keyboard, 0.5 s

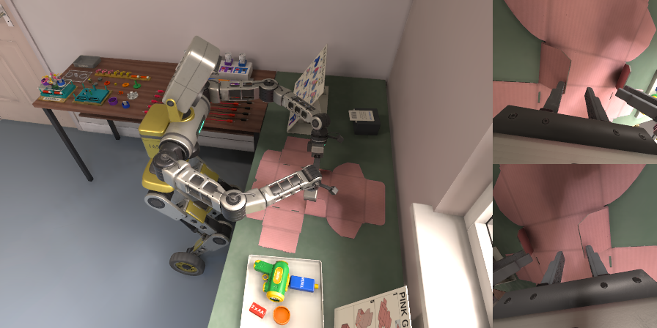R 215 1108 816, 16 93 32, -23 35 -91, 41. L 250 1106 949, -2 93 -37, -25 -36 -90, 40. Base. Camera 1942, -4 75 66, 100 5 0

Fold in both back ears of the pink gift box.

R> d4 f28 w13 i3 l1 L> a4 f29 s14 k3 j1 z2
